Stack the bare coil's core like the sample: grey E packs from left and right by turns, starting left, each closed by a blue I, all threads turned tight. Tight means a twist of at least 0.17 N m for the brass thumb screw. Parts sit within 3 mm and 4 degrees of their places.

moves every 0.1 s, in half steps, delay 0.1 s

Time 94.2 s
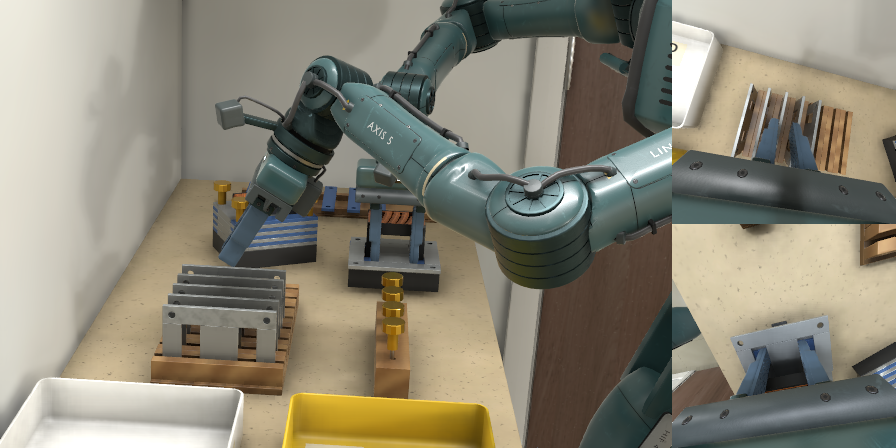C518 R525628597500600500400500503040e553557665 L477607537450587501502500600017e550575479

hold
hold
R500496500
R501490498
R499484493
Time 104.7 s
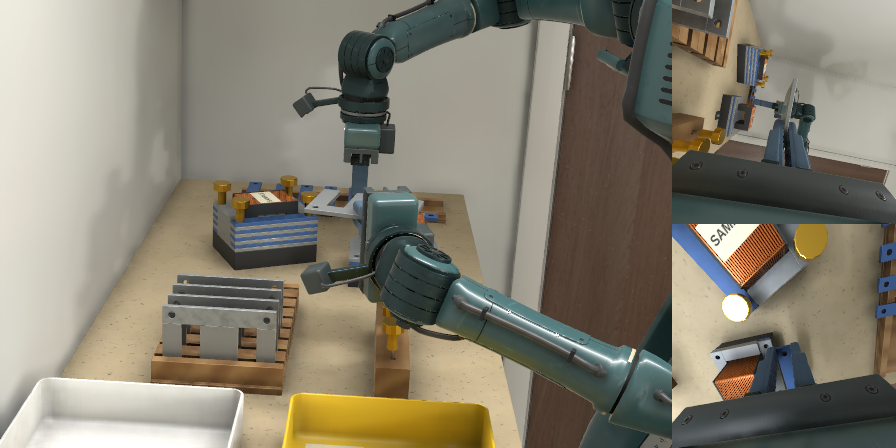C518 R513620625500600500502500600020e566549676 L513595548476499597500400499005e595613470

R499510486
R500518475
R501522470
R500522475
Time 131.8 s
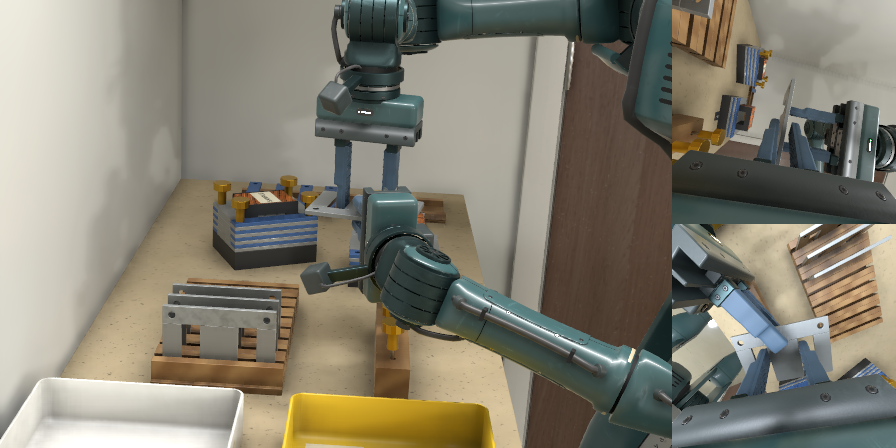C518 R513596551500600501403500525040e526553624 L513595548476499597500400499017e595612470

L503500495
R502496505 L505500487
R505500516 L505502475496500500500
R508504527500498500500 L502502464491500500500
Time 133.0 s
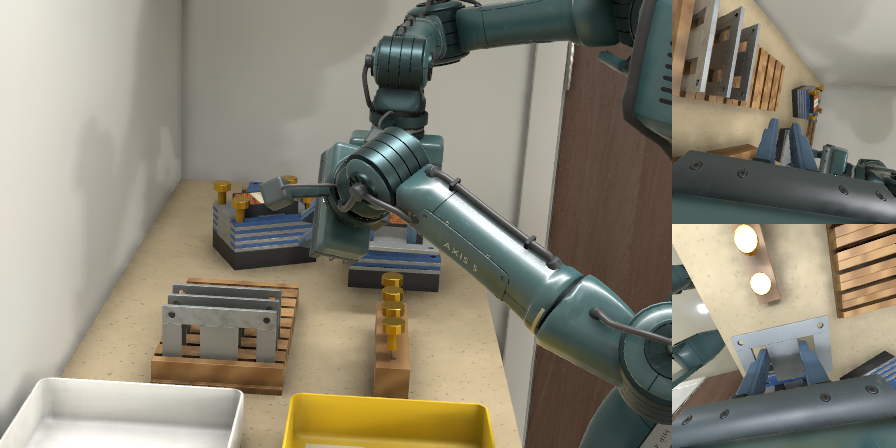C518 R523615577500600500400500507040e539560649 L497599539465560572507425565017e575596458

R509542521500494500500 L439534493429490512500
R504526509500496500500 L442538493427490511500
R501512503 L448534491432492510500
R500504500 L454526492440492509500
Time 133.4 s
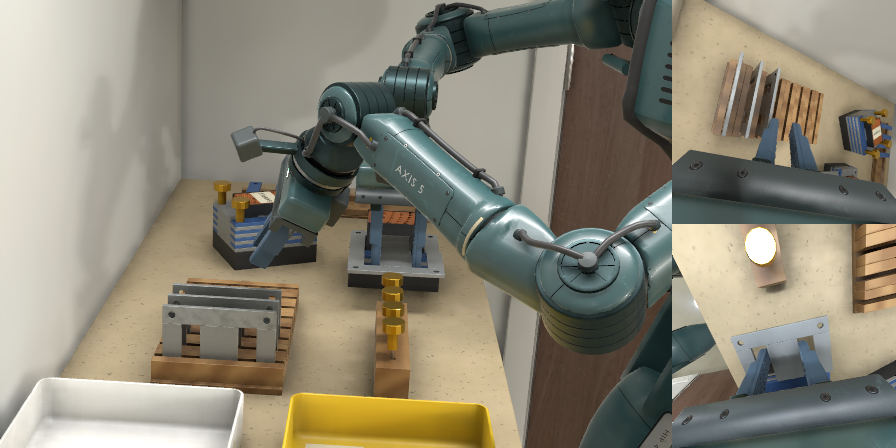C518 R525623581500600500400500502040e543564654 L484607538455584531506469595017e559584467

L464520494454494508500
L477512496469496506500
L489508496483498502500
hold
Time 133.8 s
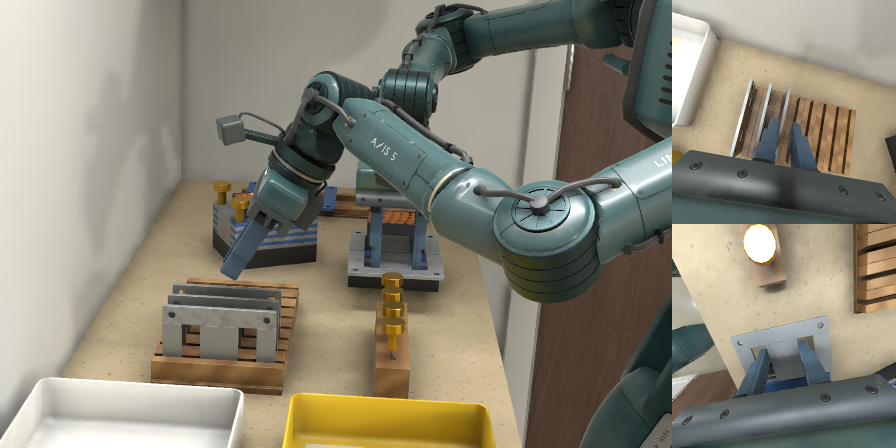C518 R525624581500600500400500502040e543564654 L477611537450587502502499600017e551578478

hold
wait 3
R500496500 L500500500
hold
hold
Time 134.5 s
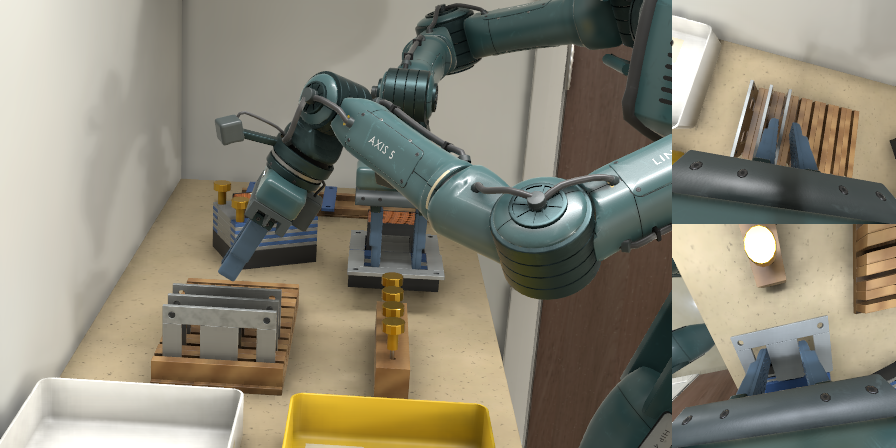C518 R525624581500600500400500502040e543564654 L477611537450587501502500600017e551577478

hold
R500500504
R501502507
R501504514
R502504522
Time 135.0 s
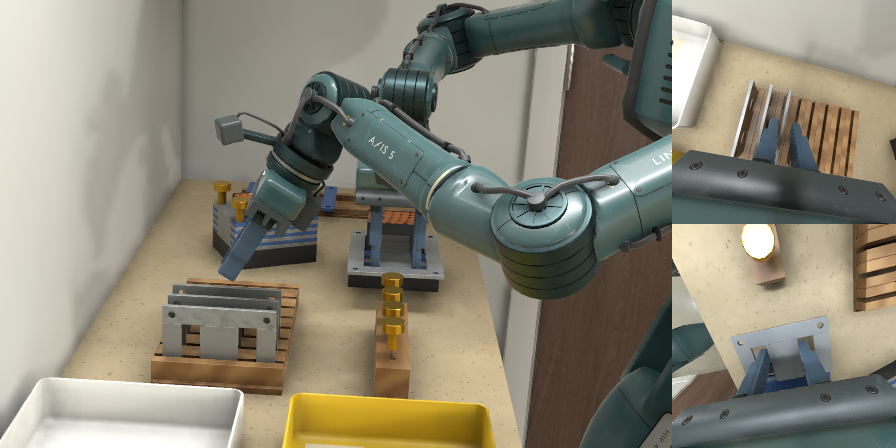C518 R525624582500600500400500502040e544564654 L477611537450587501502500600017e551577478

R501504526
R501502526
R501502526
R501500526
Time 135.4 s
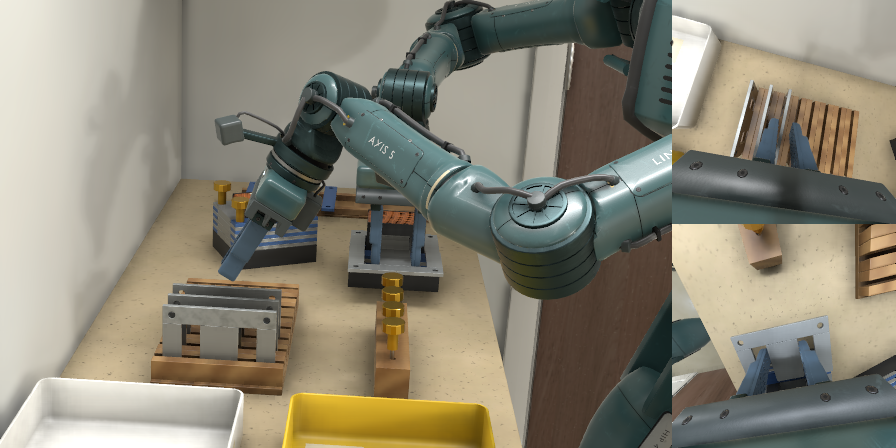C518 R525625588500600500400500502040e548562660 L477611537450587501503500600017e551577478

R501498531
R500498532
R501500531
R501500526
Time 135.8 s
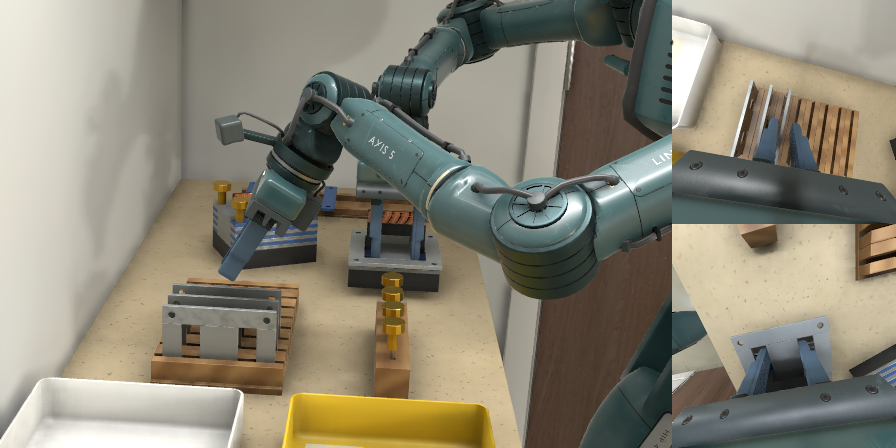C518 R525625594500600500400500502040e551561663 L477611537450587501503500600017e551577478

R500500516
R500500509
hold
hold
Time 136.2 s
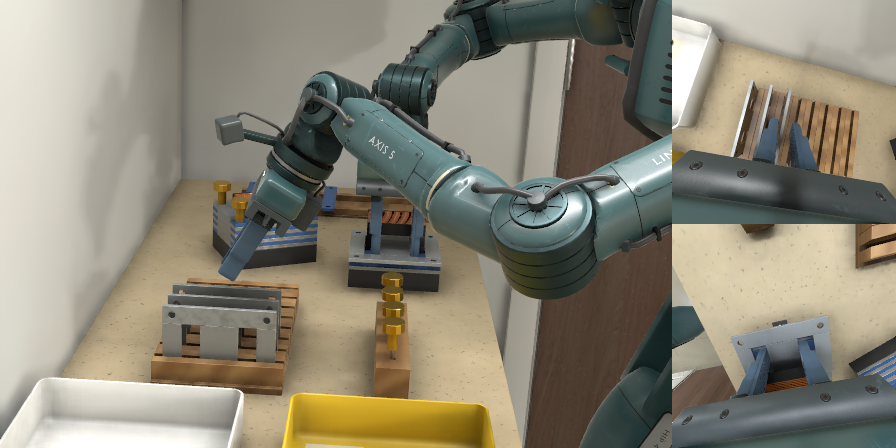C518 R525625597500600500400500502040e554560666 L477611537450587501503500600017e551577478

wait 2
R502500501501500498510
R502500501501500498508
R500500500
hold
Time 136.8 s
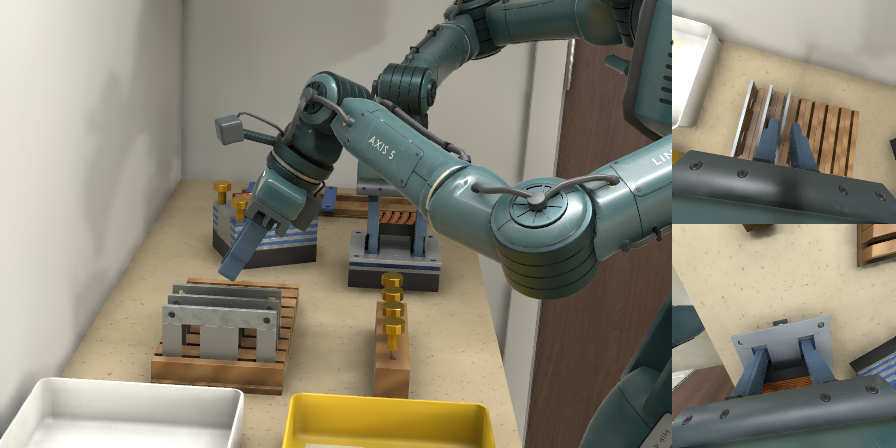C518 R525625597500600500400500502048e554560666 L477611537450587501502500600017e551577478

hold
R500496500
R499490497
R499484493
R498482483
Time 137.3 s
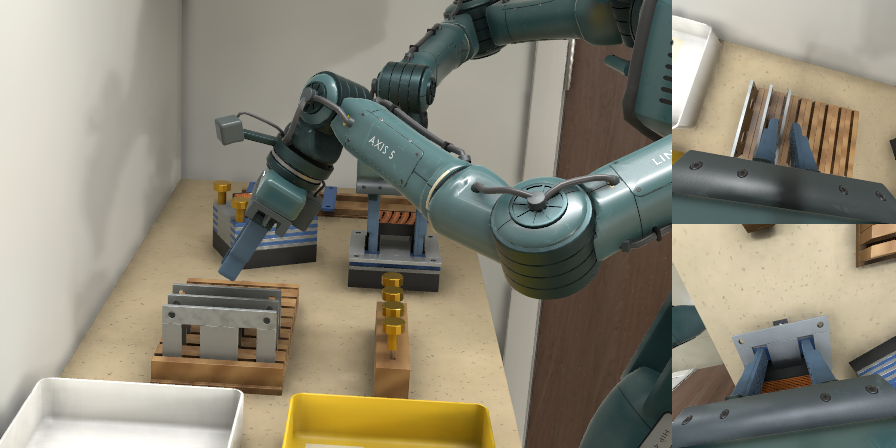C518 R525624597500600500400500502048e554559666 L477611537450587501503500600017e551577478

R498488462e471502474
R498496446e460508461
R499504444e460512457
R501510454
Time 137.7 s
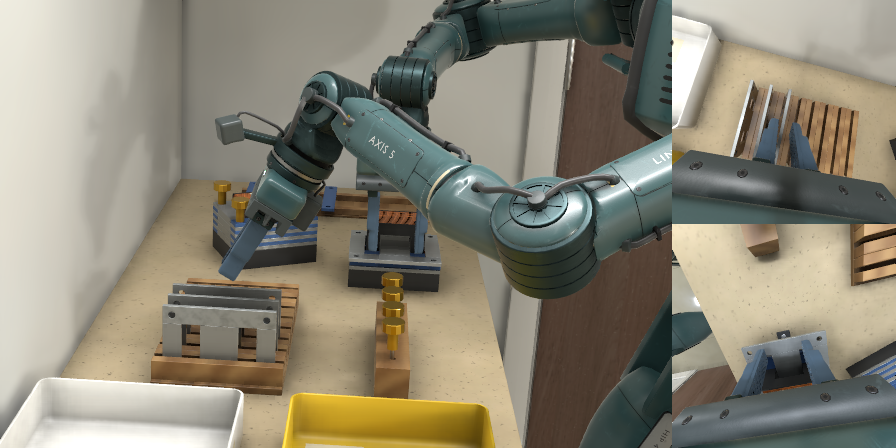C518 R525622590500600500400500502048e548560661 L477611537450587501502500600017e551577478

R501514473
R501518494
R500514512
R500506521
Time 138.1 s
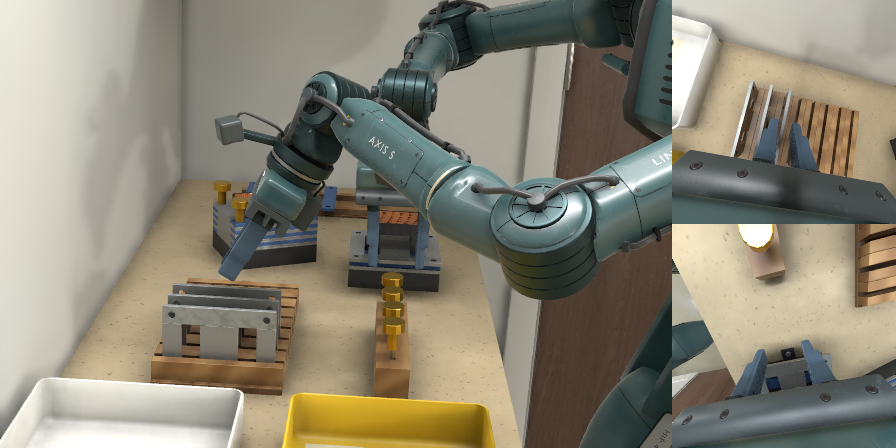C518 R525625584500600500400500502048e545563656 L477611537450587501502500600017e551577478

R500500525
R500498528
R500498528
R501500523
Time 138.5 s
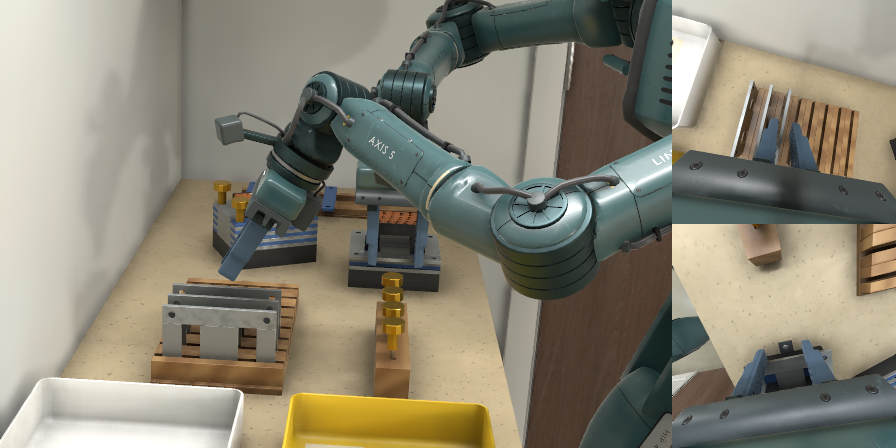C518 R525625589500600500400500502048e549561661 L477611537450587501503500600017e551577478

R500500516
R501500510
hold
hold
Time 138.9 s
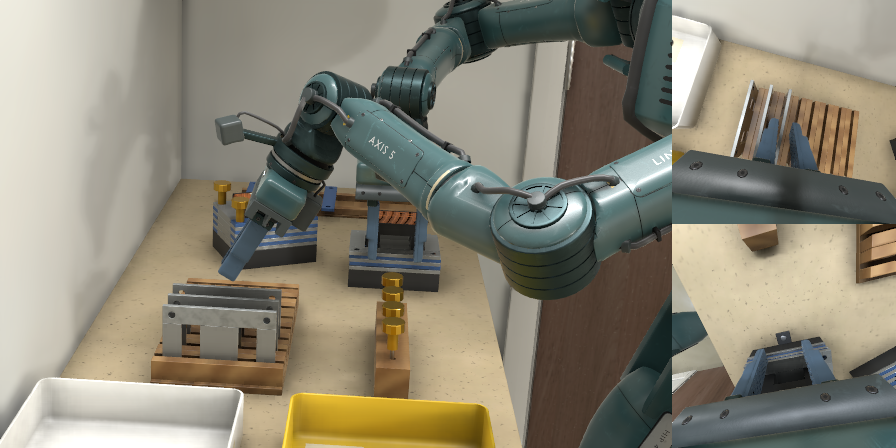C518 R525625592500600500400500502048e550561662 L477611537450587501503500600017e551577478

hold
hold
hold
R500502500
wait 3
R500492500
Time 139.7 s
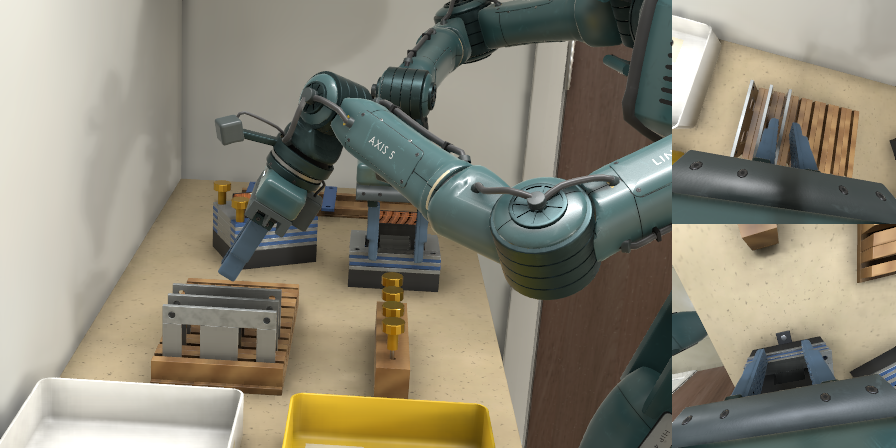C518 R525625592500600500400500502048e550561662 L477611537450587501503500600017e551577478

R499482497
R499464497
R497452501
R492452518
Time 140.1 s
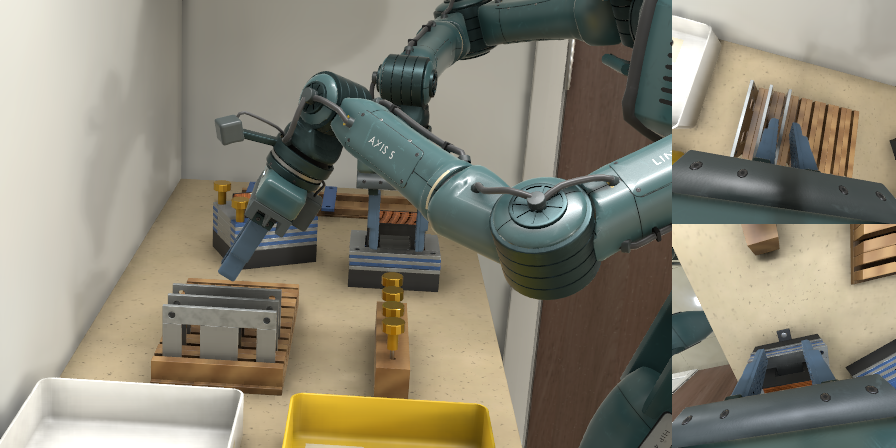C518 R525619592500600500400500502048e550558663 L477611537450587501503500600017e551577478

R486460540
R478476571
R472494594500500500482
R469506611
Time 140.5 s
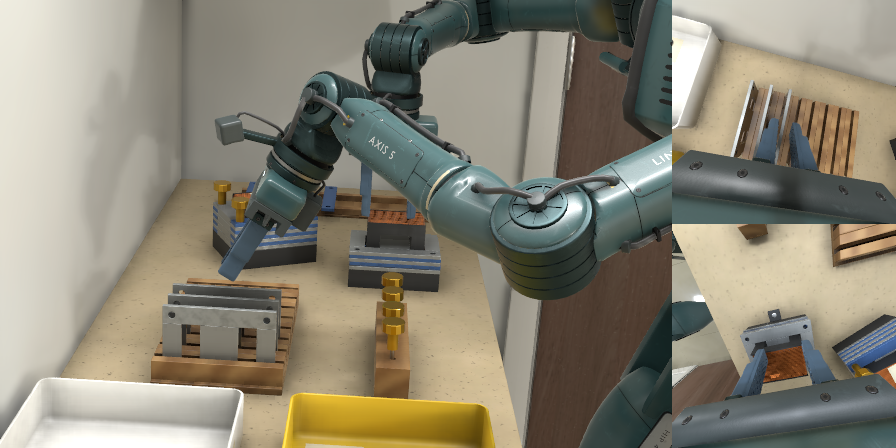C518 R521613606500600500400500502047e559553671 L477611537450587501503500600017e551577478

R468512617
R467514619
R467514619
R467512619
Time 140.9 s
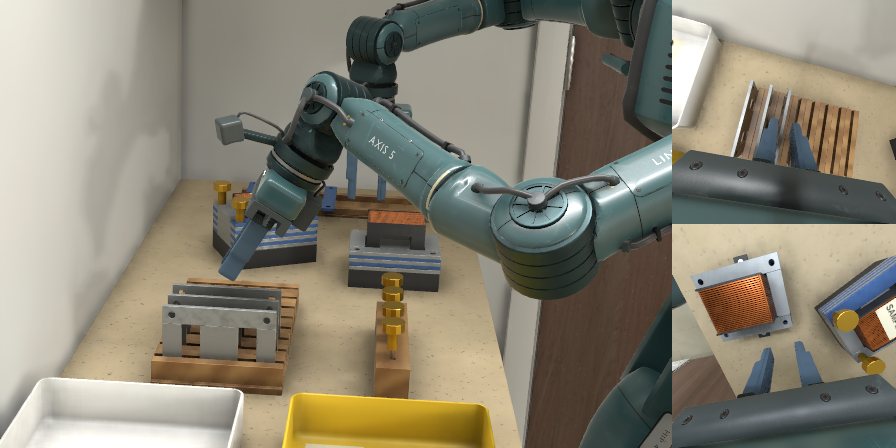C518 R515615628500600500400500502030e569550677 L477611537450587501503500600017e551577478

R468512617502500501500
R466514616
R467516615
R471520608
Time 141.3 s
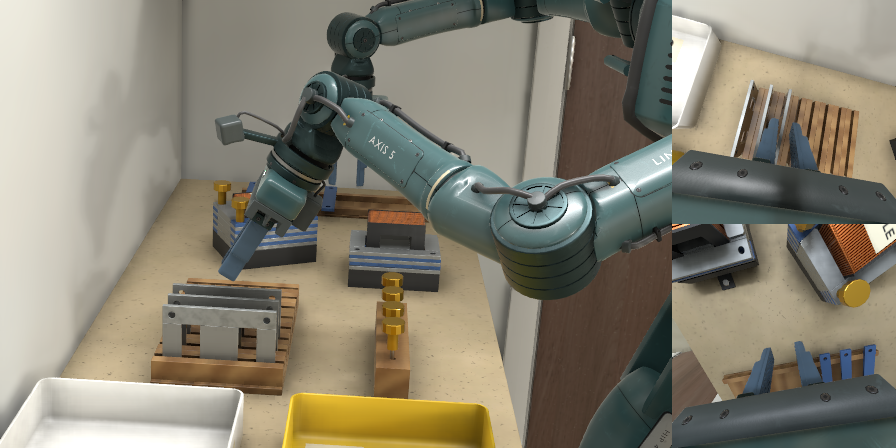C518 R508618653500600500400500503030e576548680 L477611537450587501503500600017e551577478

R475524594
R481532570
R486534545
R494530522
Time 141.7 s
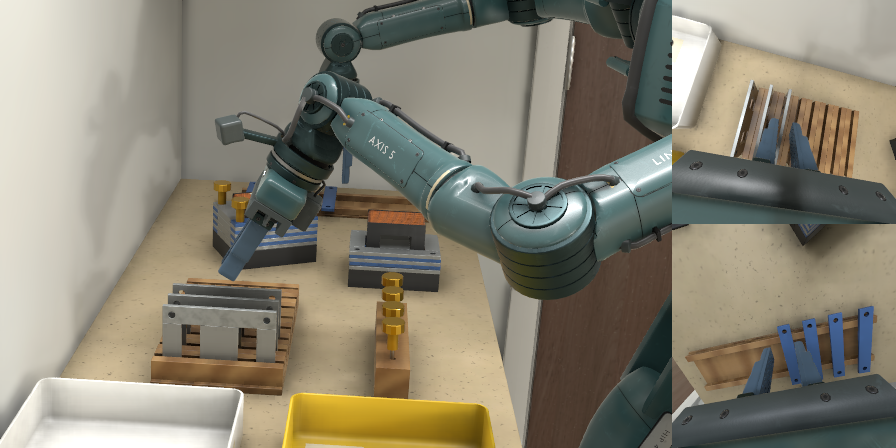C518 R503624671500600500400500502030e575549679 L477611537450587501503500600017e551577478

R497522505e492498498
R498512499
R498502499
hold
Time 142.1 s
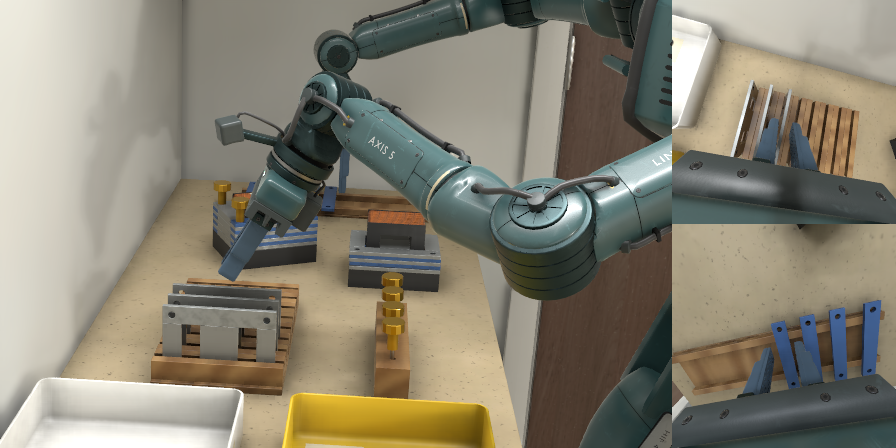C518 R502628673500600500400500502030e573549679 L477611537450587501502500600017e551577478

hold
R500502496 L500508500
R500506488502500501500 L500520500
R499512477504500500500 L500536500
R500516468504500500500 L500542500
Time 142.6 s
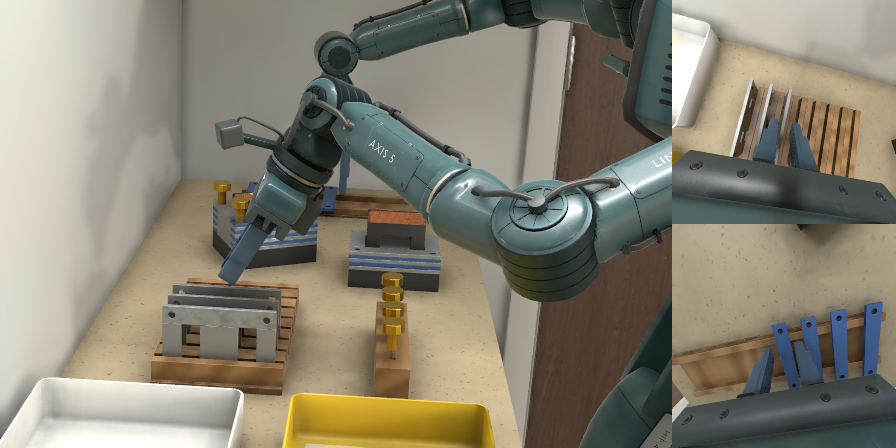C518 R502629672500600501400500503030e573549679 L477613537450587501503500600017e551578479

R500518472 L500536500
R501516482503500499500 L500526500
R500512491 L500514500
R499508497
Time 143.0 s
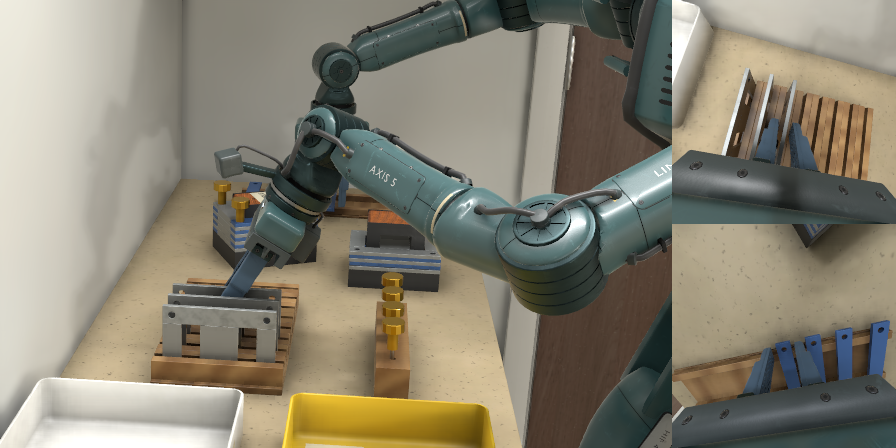C518 R502632666500600503400500503030e571551678 L477620537450587501502500600017e553581479

hold
hold
R500500500500500500480 L500500500500500500483
hold
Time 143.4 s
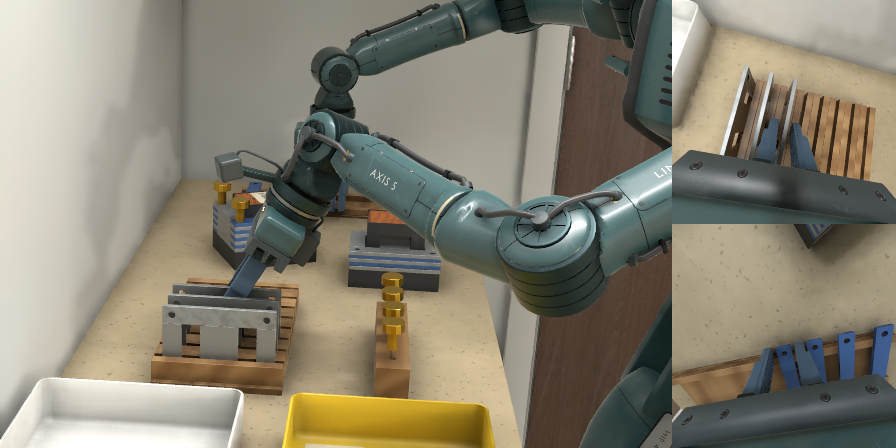C518 R502633666500600504400500503030e571551678 L477621537450587501502500600017e553581479

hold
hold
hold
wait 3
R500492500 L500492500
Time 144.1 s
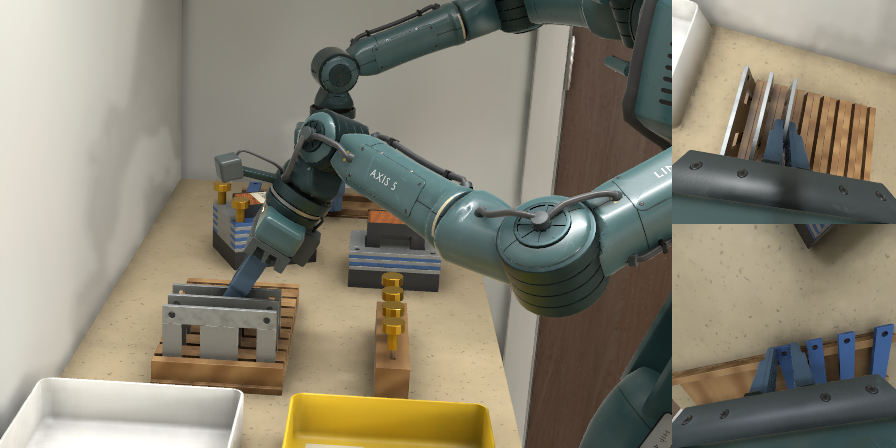C518 R502633666500600504400500503020e571551678 L477621537450587501503500600005e553581479

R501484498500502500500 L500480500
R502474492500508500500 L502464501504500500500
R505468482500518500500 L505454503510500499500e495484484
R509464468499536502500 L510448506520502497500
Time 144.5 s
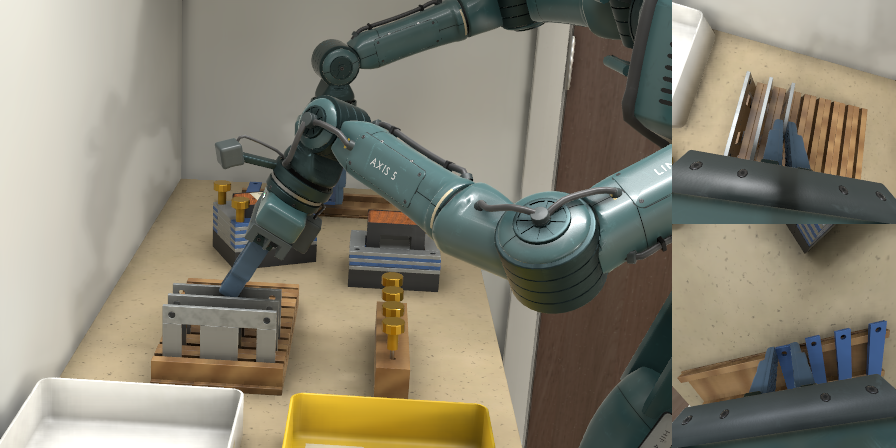C518 R502629665500600504400500507020e572550678 L477616537450587503503498600006e553580479

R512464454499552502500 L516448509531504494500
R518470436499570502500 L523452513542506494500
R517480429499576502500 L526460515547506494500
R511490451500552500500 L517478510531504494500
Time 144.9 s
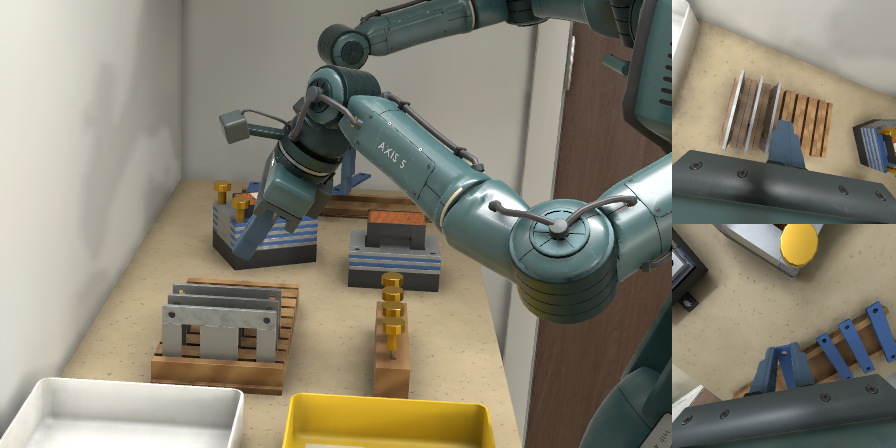C518 R506622654500600503412499547020e573549679 L481605539454585526505473596000e554580472

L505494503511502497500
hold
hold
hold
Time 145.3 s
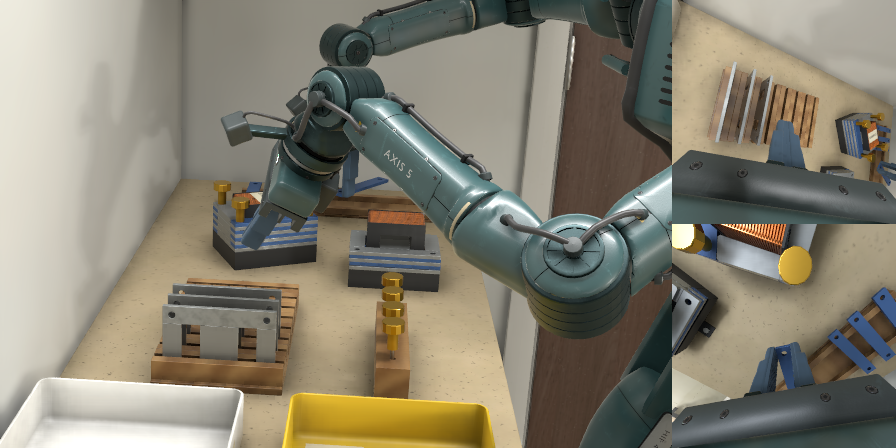C518 R506622650501600503420499560020e573549679 L483603540456583535506464593000e556582470

R500498496500504500500 L495502497495500502517
R503498490500512500500 L489506496487498502500
R506496478500524500500 L483512493477496503500
R510494466500536500500 L478520490469496506500
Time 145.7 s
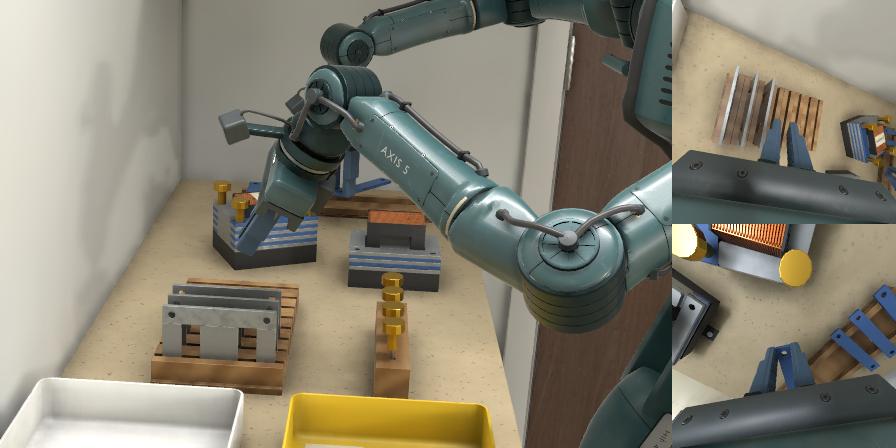C518 R507621648501600503426499567020e572549678 L481605539454585527505473596017e555581472

R513492452499552502500 L479526488465496505500
R515490442499564502500 L484526488465496505500
R516488435499570502500 L491520492472496505500
R517488434497572501500 L496514495482498504500
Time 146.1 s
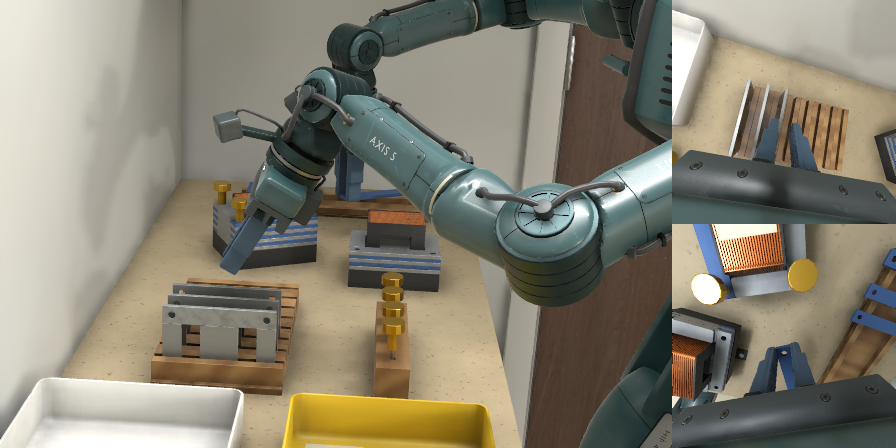C518 R510620638501600502456498590020e571550678 L477609537451587506503495600017e552578476

R515490444497562501500
R512492459497548501500 L501502498
R509496473500534500500
R505498482500520500500
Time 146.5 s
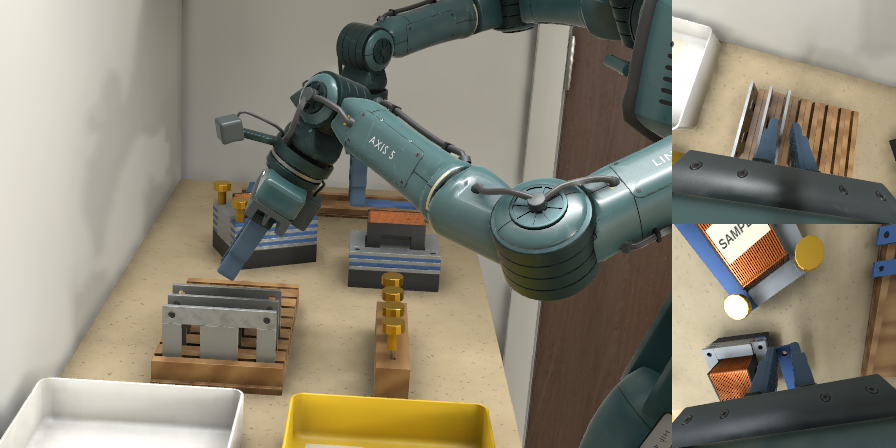C518 R513618626500600501498499600020e568551676 L477611537450586501503500600017e551577478

hold
R502500497498502499500
R501500498
hold
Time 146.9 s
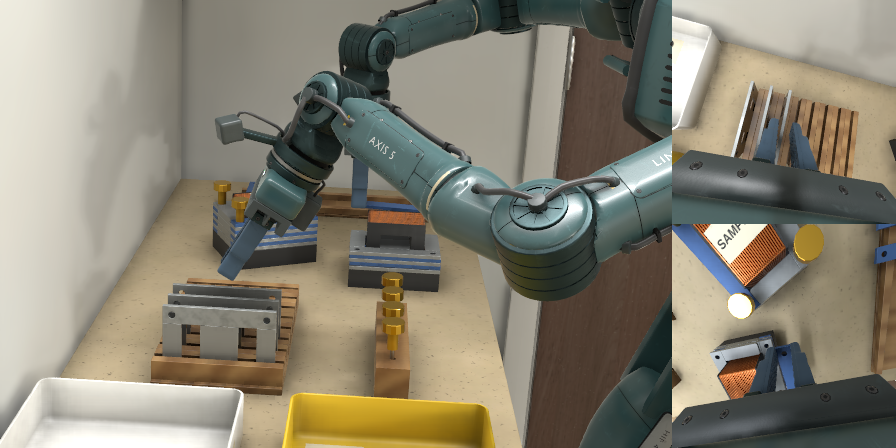C518 R513618625500600500502500600020e567552676 L477611537450586502503500600017e551577478

hold
L500510500
L500522500
L500536500
L500542500
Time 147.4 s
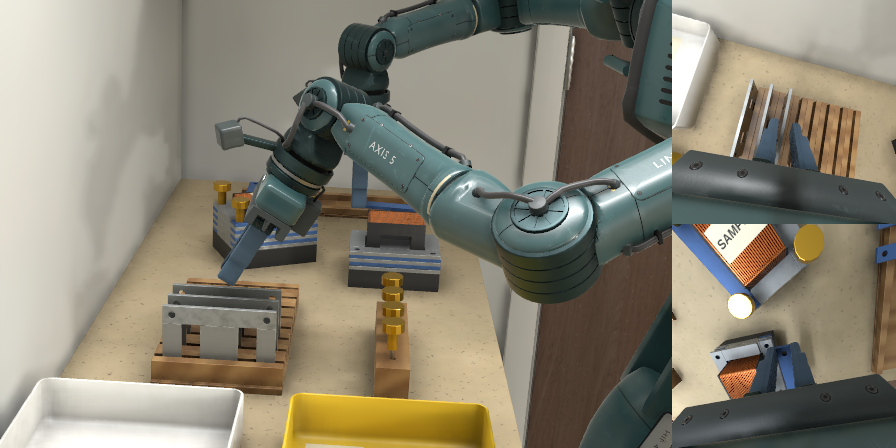C518 R513618625500600500502500600020e567552676 L477613537450587502503500600017e552578478

L502538501498498499500
L502528501
L500512500500500500500
hold
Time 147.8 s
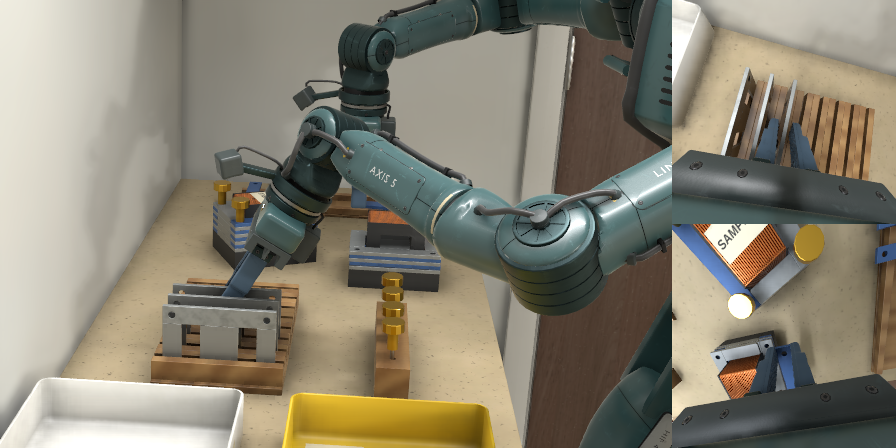C518 R513618625500600500502500600020e567552676 L477621537450587500502500600017e553581480

L500500500
L500500500500500500483
hold
hold
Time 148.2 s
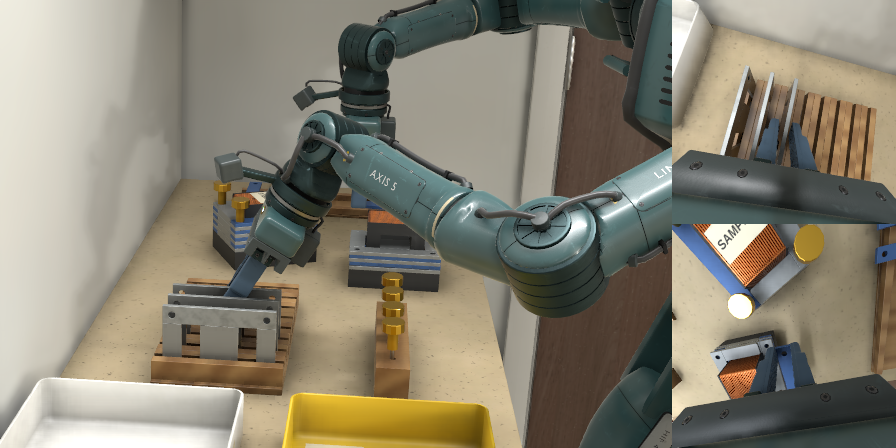C518 R513618625500600500502500600020e567552676 L477621537450587501502500600012e553582479

hold
hold
hold
R500504496 L500494500
R501508487 L500486500
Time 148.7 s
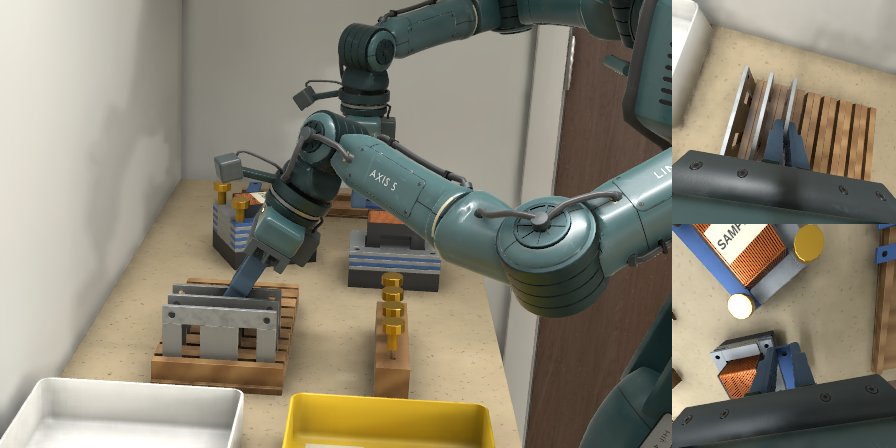C518 R513618625500600500502500600020e567552676 L477621537450587501502500600005e553582479

R499516477500502500500 L500470500
R499522469 L500458500
R499522474 L502448501504500500500e491478488
R499516481 L507446504512502500500
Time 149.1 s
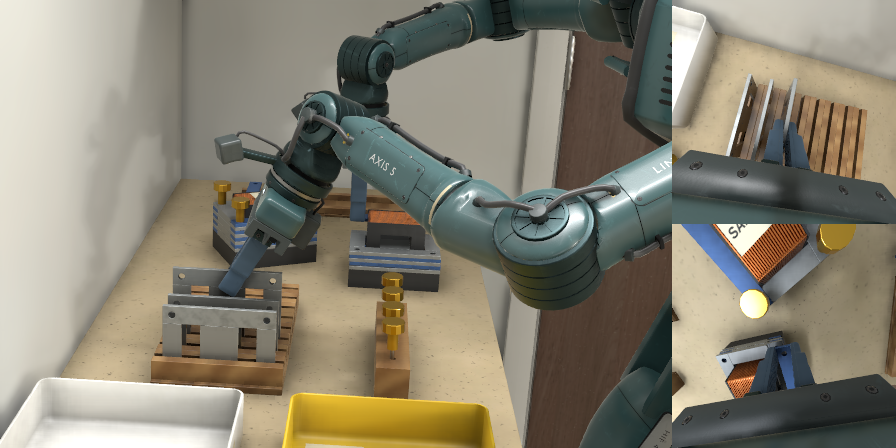C518 R513622620500600500503500600020e564554674 L477615537450587501502500600005e552580479

R500510488e491500495 L515446506524502498500
R500506496 L523450513538504494500
L532460516550506494500
R501500498 L539468520557508493500
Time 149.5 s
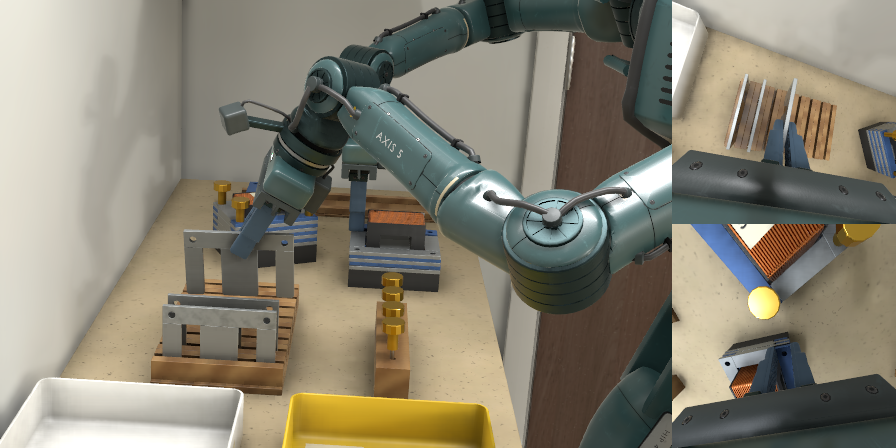C518 R513624618500600500503500600020e562555673 L482603539454585526505473596005e555580472

L546478519560508491500
L549484519560508491500
L551488520562508492500
L551490520562508492500
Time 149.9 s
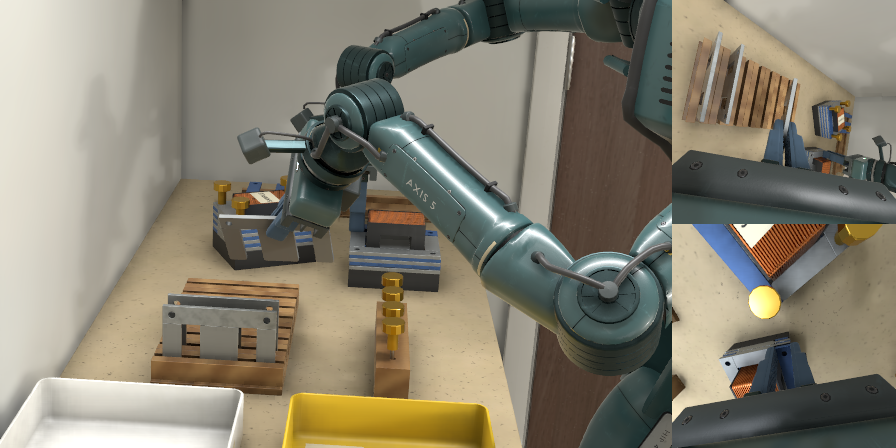C518 R513624618500600500503500600020e562555673 L491600543461570560507438578005e563589466

L552492518560508491500
L556492515560508491500
L554490514560508491500
L552488513560508491500
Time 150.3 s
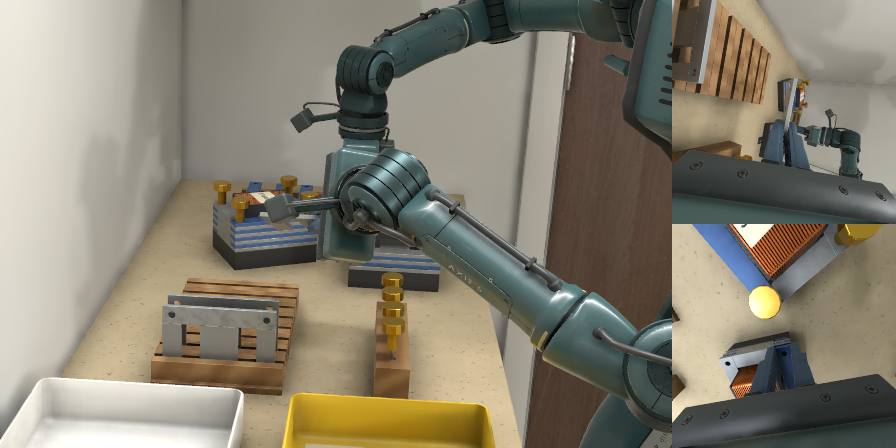C518 R513624618500600500503500600020e562555673 L502598546470539587505410542005e578601463

L547488510555506492500
L539490508547504494500
L528494507534504496500
L519494504520504497500
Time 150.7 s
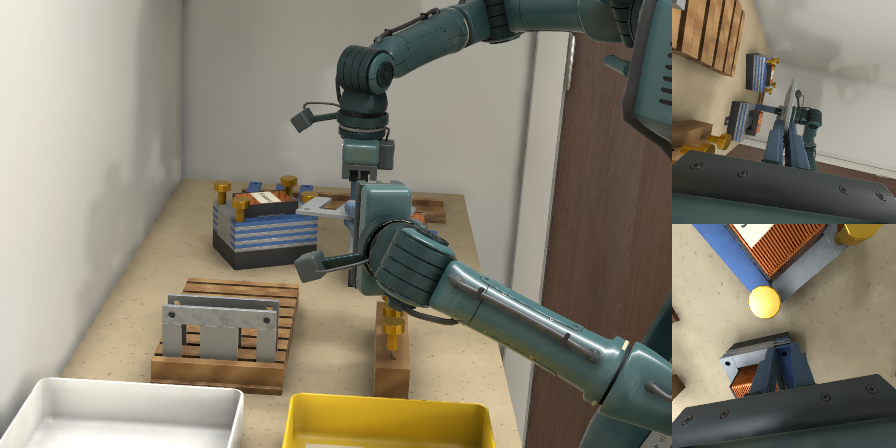C518 R513624618500600500503500600020e562555673 L511596548475505597501400505005e592611468

L509496500510502499500
hold
hold
hold
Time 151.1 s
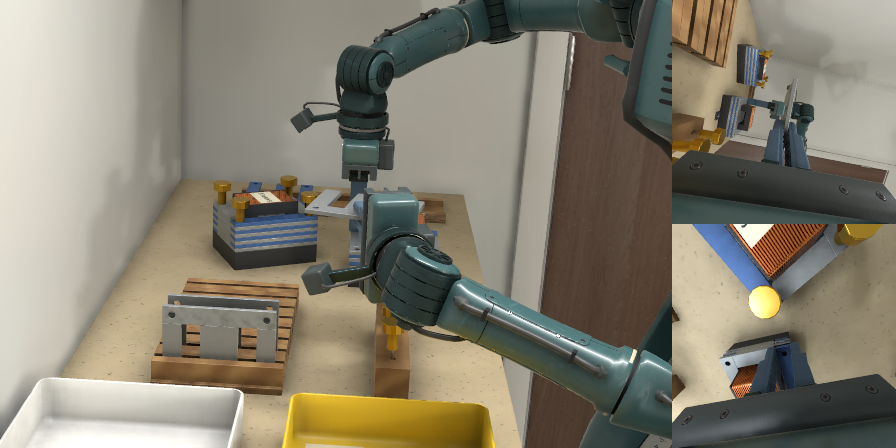C518 R513624618500600500503500600020e562555673 L513595548476499597500400499005e596613470

hold
R500500500500500500510
R500500500500500500505
hold
hold
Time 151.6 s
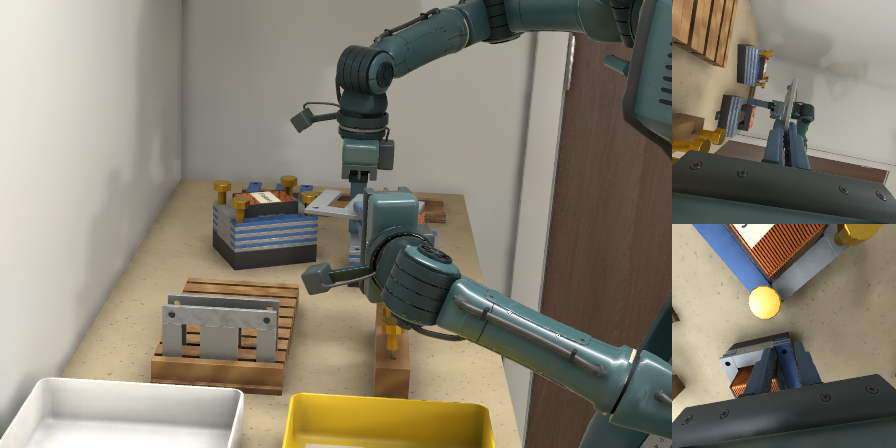C518 R513624618500600500503500600025e562555673 L513595548476499597500400499005e596613470

R500498500
R498490499
R498480496500498500500
R495464484500490500500
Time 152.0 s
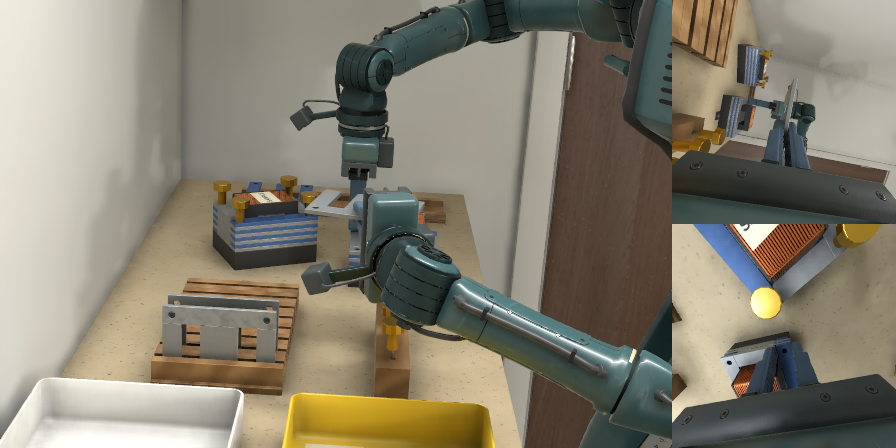C518 R512622618500600500503500600025e562555673 L513595548476499597500400499005e595613470

R495450468500482500500
R497442441500466500500
R500440415500452500526
R501440397500442500500
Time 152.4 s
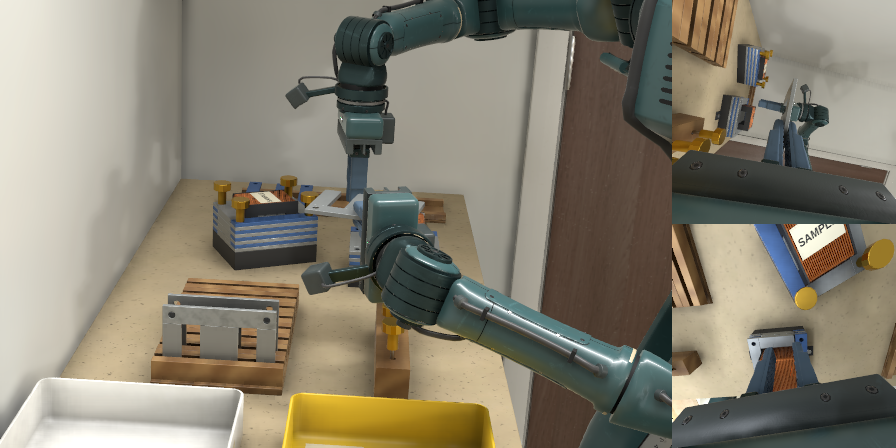C518 R512610606500600500479500598026e555554668 L513595548476499597500400499005e595613470

R501442388500438500500e422492431
R503444385501436498500
R505444386501436498500 L500498500
R505444386500436500500
